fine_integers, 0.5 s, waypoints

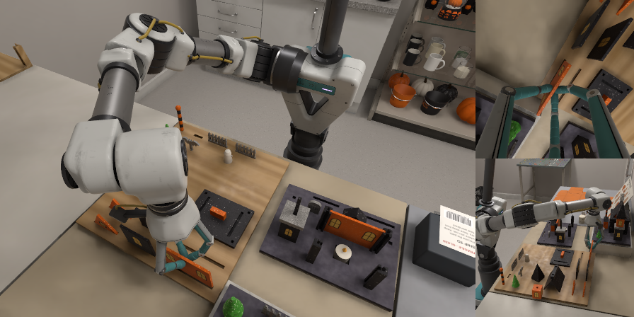R 694 -77 100, 0 0 -100, -100 0 0, 1, tips 0 -11 198, 3 3 198, -6 3 198. Base. Camera 857 118 651, -61 -30 -74, -46 89 1
69444,-7740,10022,-22209,22182,-6,149,0,-1099,19812,250,289,19827,-575,328,19750,0,0,0

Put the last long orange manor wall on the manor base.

67921,-4932,26558,-22216,22191,-10,511,0,196,19350,-1251,-741,19057,873,-488,19097,1,0,0
